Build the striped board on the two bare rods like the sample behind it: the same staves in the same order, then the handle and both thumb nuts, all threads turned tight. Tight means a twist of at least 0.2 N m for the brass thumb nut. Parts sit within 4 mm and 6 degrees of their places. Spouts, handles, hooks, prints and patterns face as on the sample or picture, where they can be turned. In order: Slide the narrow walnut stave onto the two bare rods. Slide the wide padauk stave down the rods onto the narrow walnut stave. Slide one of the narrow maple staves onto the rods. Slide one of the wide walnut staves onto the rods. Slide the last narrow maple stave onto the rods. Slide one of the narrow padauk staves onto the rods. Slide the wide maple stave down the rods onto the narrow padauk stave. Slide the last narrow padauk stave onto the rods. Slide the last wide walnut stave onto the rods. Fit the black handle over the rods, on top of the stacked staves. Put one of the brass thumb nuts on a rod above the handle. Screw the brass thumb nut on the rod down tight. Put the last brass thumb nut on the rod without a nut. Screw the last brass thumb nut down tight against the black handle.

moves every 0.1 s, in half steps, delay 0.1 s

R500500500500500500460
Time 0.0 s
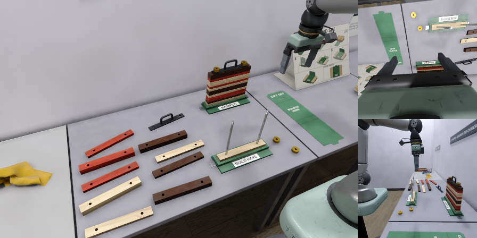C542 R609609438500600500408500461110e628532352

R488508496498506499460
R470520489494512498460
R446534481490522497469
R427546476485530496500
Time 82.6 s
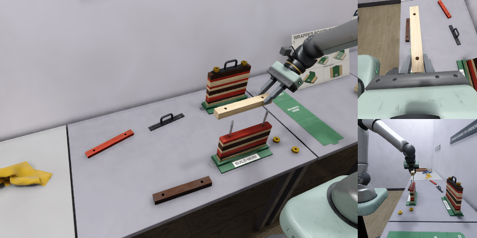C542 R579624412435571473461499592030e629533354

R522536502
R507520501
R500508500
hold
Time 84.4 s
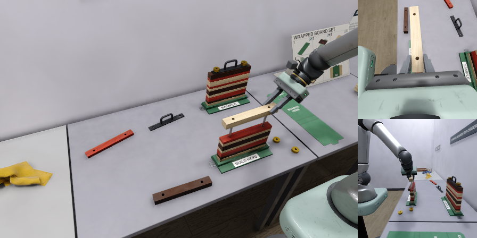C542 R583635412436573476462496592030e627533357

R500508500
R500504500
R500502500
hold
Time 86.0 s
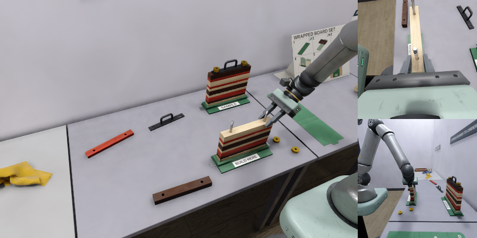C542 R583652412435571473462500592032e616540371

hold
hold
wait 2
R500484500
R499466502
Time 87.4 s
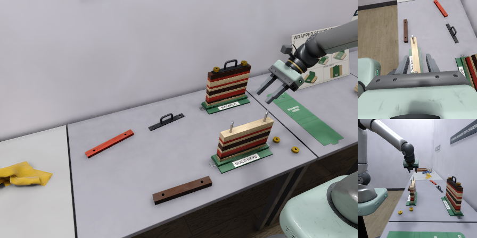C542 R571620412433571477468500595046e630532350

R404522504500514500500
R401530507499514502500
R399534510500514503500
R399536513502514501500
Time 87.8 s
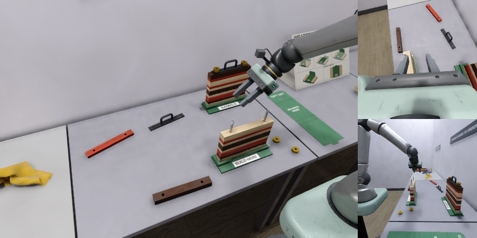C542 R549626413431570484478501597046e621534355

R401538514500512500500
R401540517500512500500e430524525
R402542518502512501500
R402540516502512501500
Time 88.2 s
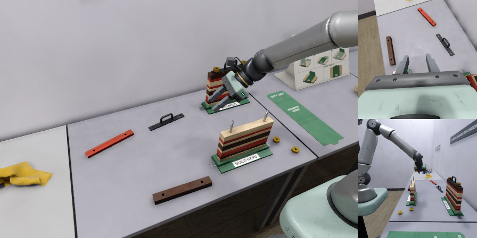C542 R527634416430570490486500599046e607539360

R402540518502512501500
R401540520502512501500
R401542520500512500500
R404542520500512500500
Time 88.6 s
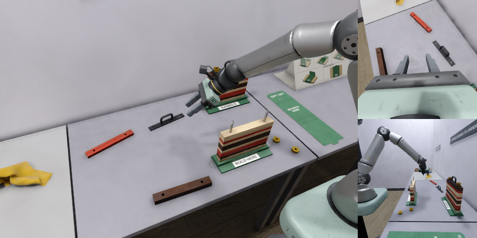C542 R508642419429570495494500600046e596545364

R402540518502512501500
R402540518502512501500e431556511
R403542521502512501500e431562508
R403542521502510501500e431568508
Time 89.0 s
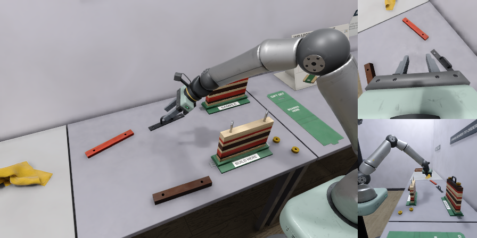C542 R486651423429570501502501600046e581556368

R403540521502510501500
R403540521502512501500
R403542521502512501500
R404542522502512501500
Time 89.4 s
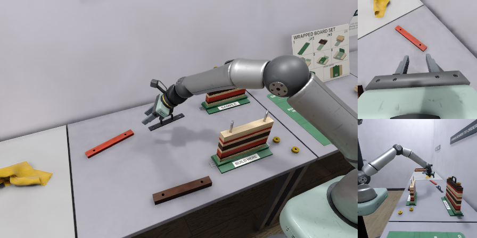C542 R462660427429570508511500599046e563577369

R405546521500512500500
R411550520502510501500
R428554516502508501500
R449554512502506501500
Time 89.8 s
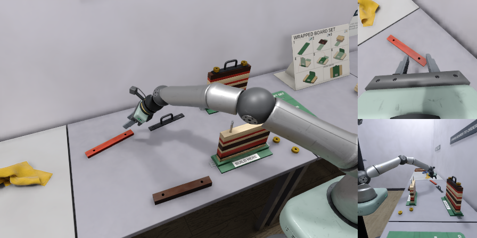C542 R444669430430570513518501598046e554595370

R471542507
R491528505
R500512503
R502504501500502500500
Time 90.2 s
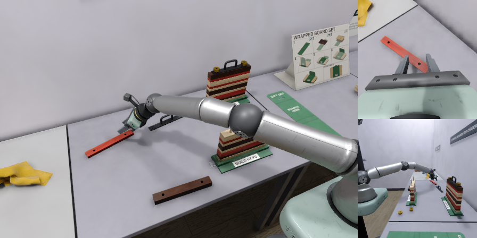C542 R439677431429569514520500598046e551611372

hold
R500500500
R499502502498502499460
R502506501490510502460
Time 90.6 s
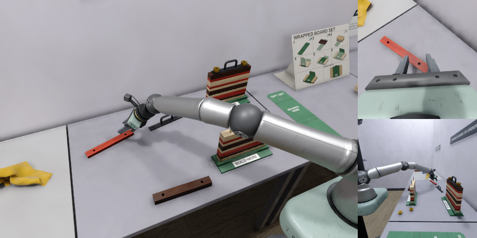C542 R439677432430570515522501598034e551611372

R502512501481518505466
R502518501475524505500
R500524500475526505500
R500522500475526505500
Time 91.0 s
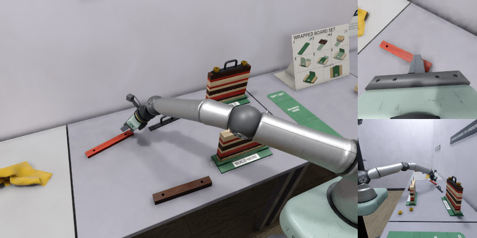C542 R439681432430570515537518591000e551613372

R500520500475524505500
R500520500475524505500
R500516500478524505500
R499510502487514503500
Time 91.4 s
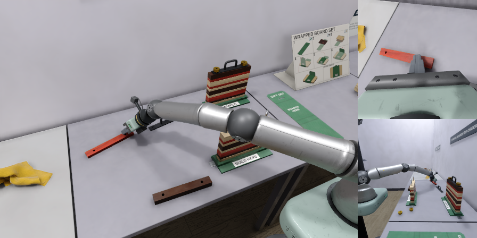C542 R439685432430570515552536578000e550616372

R500506500494504501500
R503504497
R503502490
R505500478
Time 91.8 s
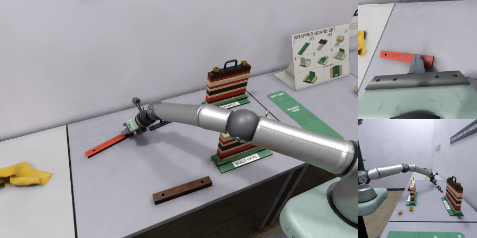C542 R440686431430570515553538576000e550616372

R507500469
R509500464e495462468
R512500460
R513500459
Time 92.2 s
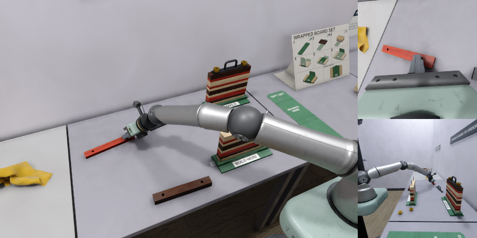C542 R442686423430570515553538576000e549607366

R513500459500500500500
R513502459
R511502458
R510502462
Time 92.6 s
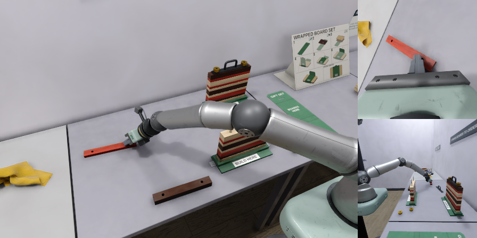C542 R444686415430569515553538576000e550601363

R508500471501498498500
R504486485507488498500
R503472497513478497500
R502468501515474497500
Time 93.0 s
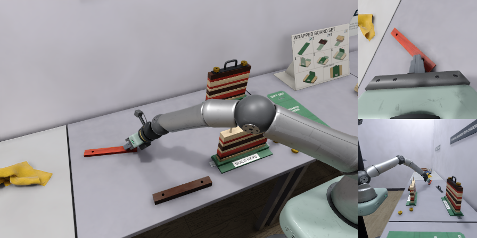C542 R445683410429570513549534580000e551595361

R500470500518472497500
R500472500517472498500
R502478501517474498500
R499482502517474498500
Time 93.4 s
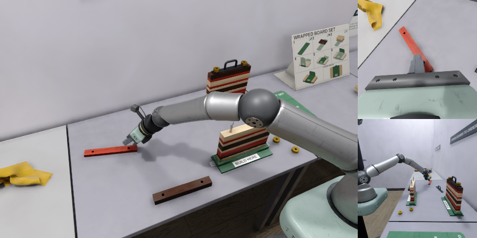C542 R446677410429570507529520594000e553591363

R498484499517472498500
R500486500517472498500
R500488500516474500500
R500492500516474500500e501504506
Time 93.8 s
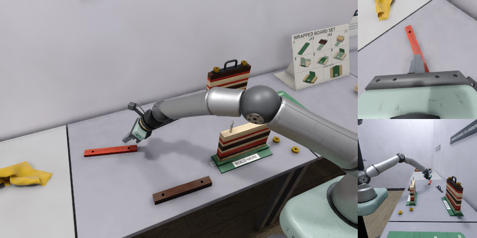C542 R446674410428570501509508599000e554590365

R500496500516474500500
R498500499510484500500
hold
hold
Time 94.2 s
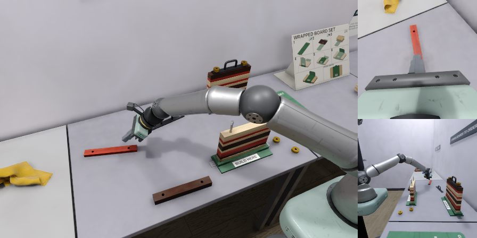C542 R446673410428570498496500600000e554591366

hold
R503490503500494500540
R506482505500488497540
R508490506500488497537
R506504502501490498500
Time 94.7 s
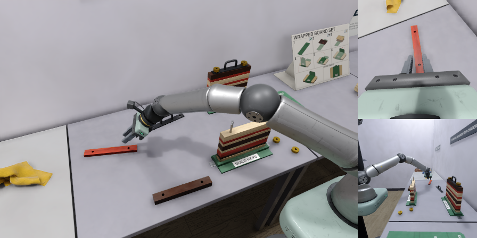C542 R446671411429570494491500600046e555591368

R502518501500494500500
R500528500
R500524500
R500510500
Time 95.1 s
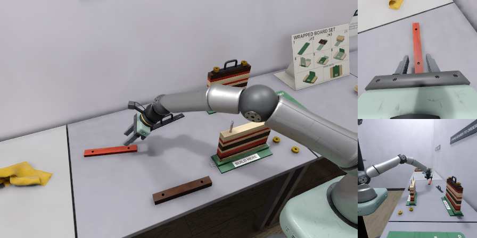C542 R447675411430571491487500599046e555594370

hold
hold
hold
R500518500
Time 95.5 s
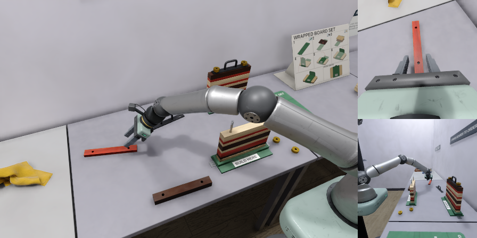C542 R447676411430571491487500599046e555594370

R502536501
R500548503500498500500
R500546500
R500538500
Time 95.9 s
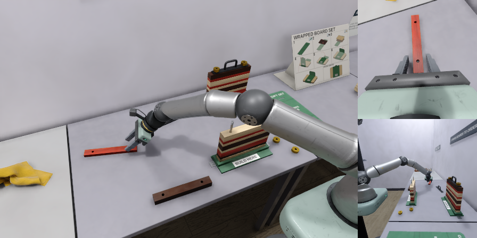C542 R447685411430571490486500599046e554600372

R500524500
R500512500
hold
hold
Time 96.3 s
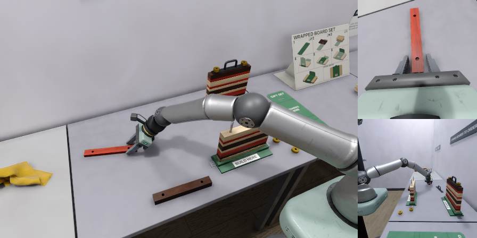C542 R447688411430571490487500599046e553602373

R500498500500500500460
R500500500500500500460
R500500500500500500460
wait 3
R500486500
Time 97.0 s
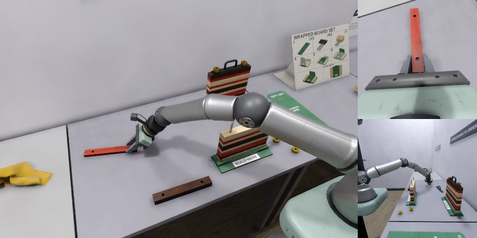C542 R447688411430571491487500599030e553602373

R503468500
R511444499
R526430500
R547424502500498500500e529418487
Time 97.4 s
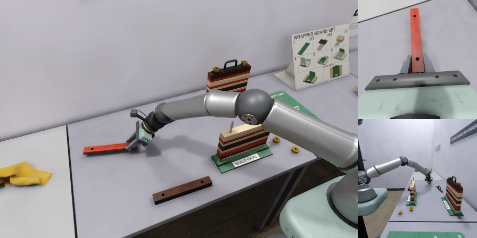C542 R449680411430571491487500599030e556592371

R568430502500496500500
R585442500500494500500
R596456503500494500500
R598462503498494499500
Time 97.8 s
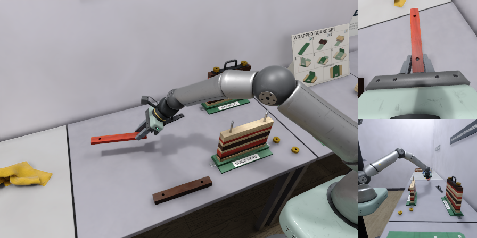C542 R465665412430570489484499599030e567573371

R600464501498494499500
R601464500500494500500e556438494
R600464501500494500500
R600464501498494499500
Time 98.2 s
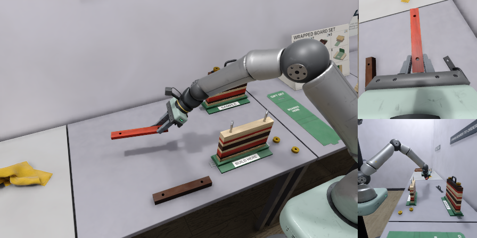C542 R487657412430570486480500598030e580558370

R601464503498494499500
R601464503500494500500
R601464503500494500500
R600464501500494500500
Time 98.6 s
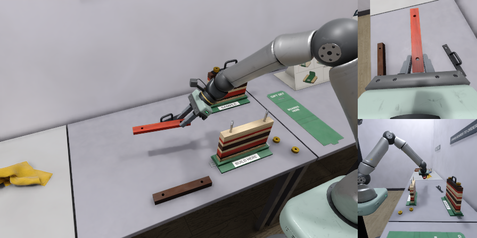C542 R506650412431570483476500597030e590550369

R600464501498494499500
R601464503498494499500
R601464503500494500500
R601464503500494500500
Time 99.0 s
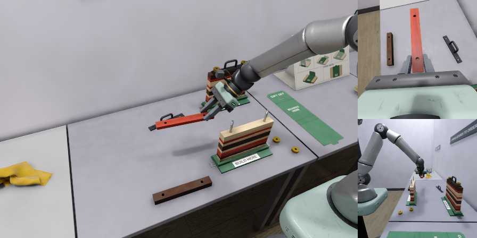C542 R531641413432570480472500596030e607540364

R600464501500494500500
R600464501500494500500
R601464500498494499500
R602464501498494499500
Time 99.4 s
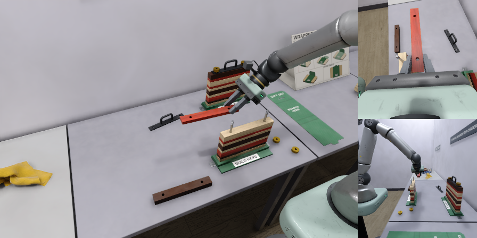C542 R553633413433570477468499595030e620535359

R601466500500494500500
R601474497500494500500
R593486496498492499500
R571510499498494499500
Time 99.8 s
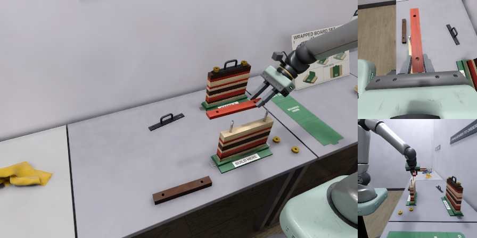C542 R575626412434570475464499593030e629533355

R544532500
R523532501
R509520502
R502508501
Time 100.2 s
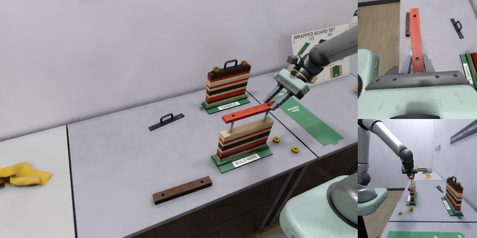C542 R583631412434570473462500592030e628534358

hold
R500500500
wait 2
R500502500502498501500
R500504500503498500500
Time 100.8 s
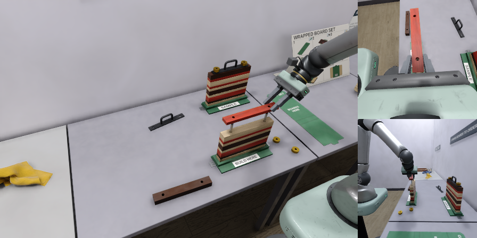C542 R583632412435571473462500592030e627534358

R500506500504500498500
R498506499
R498508499503500500500
R498508499504500498500
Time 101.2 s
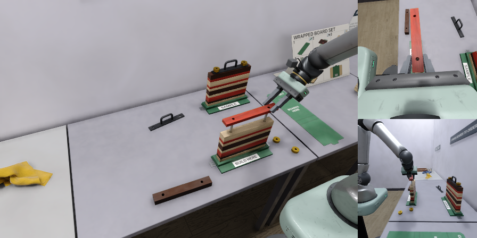C542 R583634412435572474461498592030e627534358

R501508498
R501510498
R500512500502500501500e489502504
R500510500
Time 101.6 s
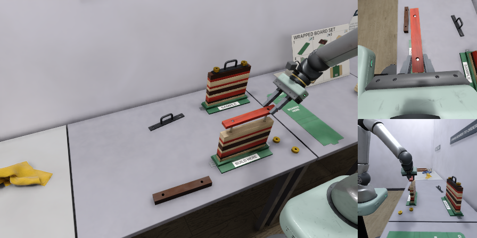C542 R583636412436573476461496592030e627534358

R498510499
R500510500
R500506500
hold
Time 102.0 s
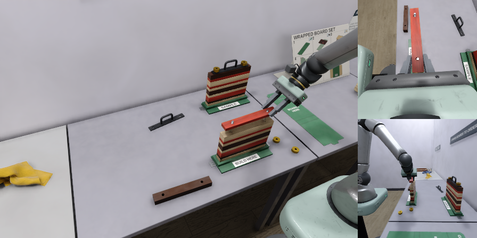C542 R583638412435573476461496592030e625534359

hold
R500514500496500499500
R500530503490500500500
R500538503
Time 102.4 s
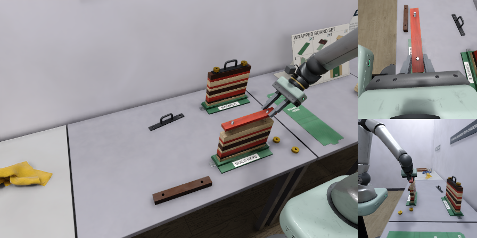C542 R583640412436572475461498592030e623536363

R500536503497500503500
R502526501
R502514501
R500506500
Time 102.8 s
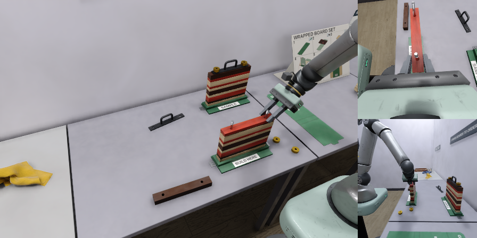C542 R583647412435571473461500592030e620538368

hold
hold
R500500500
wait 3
R500500500500500500517
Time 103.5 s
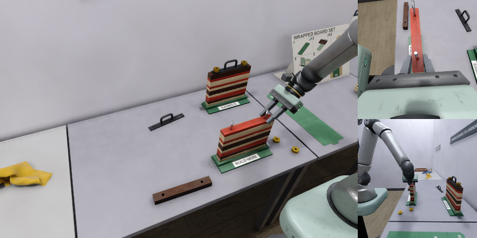C542 R583647412435571473461500592030e620538368

hold
hold
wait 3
R498486499
R496468499
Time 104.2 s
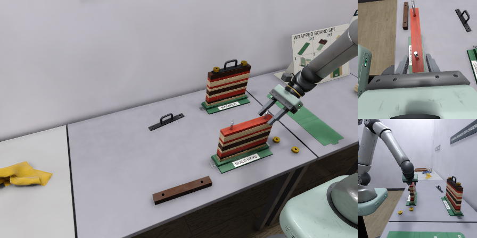C542 R583647412435571473461500592047e620538367

R488448496501500498500
R476434491501500496500
R454432480503500490500
R433442471506500487500
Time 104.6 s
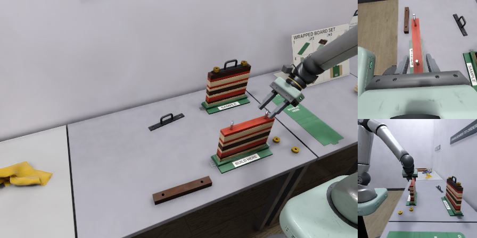C542 R579635411437573473461500592047e626533356

R418462464507500485500
R412480462507502482500
R409494459508502481500
R410504455509502479500
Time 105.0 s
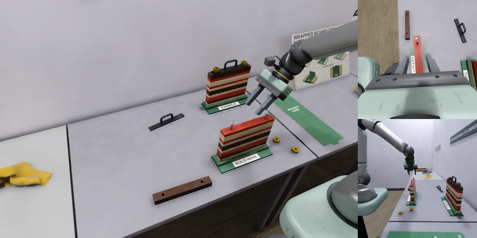C542 R564628404445581477462500592047e629532349

R413514452509502476500
R417524450508502478500
R421534448509502479500
R425542446509502479500
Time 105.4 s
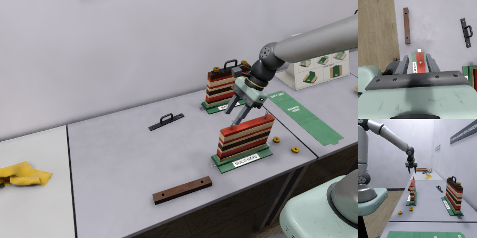C542 R544631393460590483463500593047e623532347

R429550447509502479500
R434556448509502479500
R437560448506502479500
R439564448506502479500e412532485
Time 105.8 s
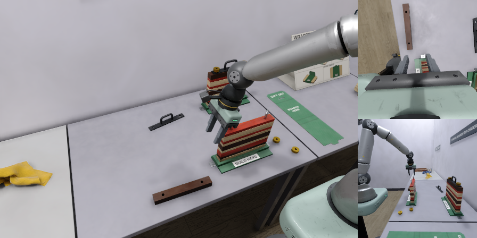C542 R527643380477597491464500593047e604538348

R442566448508500481500
R442566448507500482500
R444568452505502484500
R449570455507502485500
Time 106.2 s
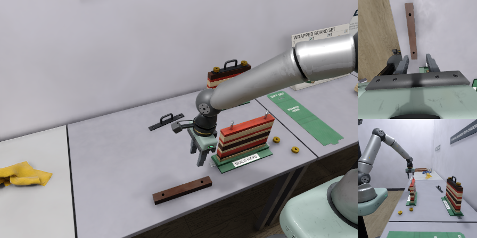C542 R514658368492600496464501593047e584547343

R462570464504500488500
R475564477504500493500
R488544490
R495524496
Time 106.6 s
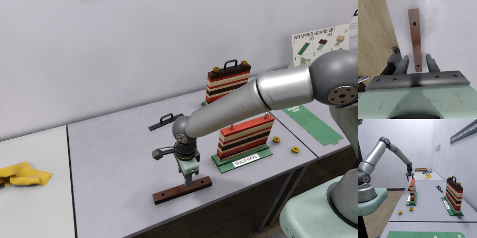C542 R506671362500600500465500594047e574556339

R498510499
hold
hold
hold
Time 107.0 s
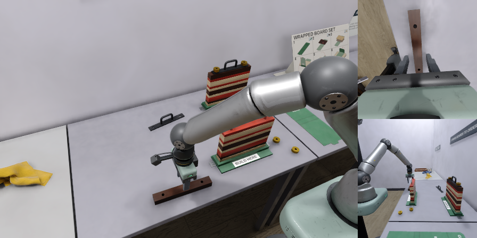C542 R506674361500600500465500594047e572557339

R500516500
R500536500
R500548500
R500546500
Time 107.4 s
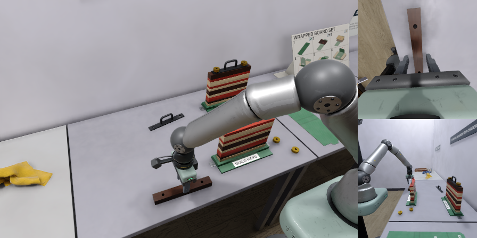C542 R506681361500600500465500594047e569561340

R502536501
R500524503
R500512500
hold
